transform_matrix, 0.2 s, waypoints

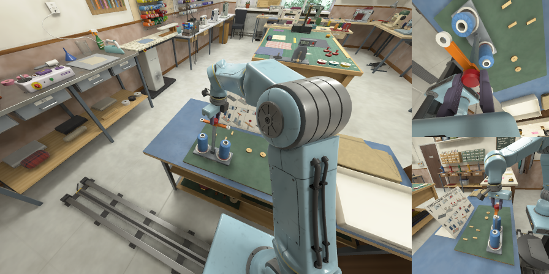R 472 358 274, 0 0 -100, 95 -31 0, 29. Base. Head 23 48. Camera 13 216 676, 62 26 -74, 39 -92 0
matrix: 0.313 0.950 -0.001 0.472 0.950 -0.313 0.002 0.358 0.002 -0.002 -1.000 0.274; gripper: 0.029
base: 0.000 0.000 0.000
head: 0.404 0.833

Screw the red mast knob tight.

matrix: 0.172 0.985 -0.002 0.473 0.985 -0.172 0.002 0.360 0.002 -0.002 -1.000 0.274; gripper: 0.037
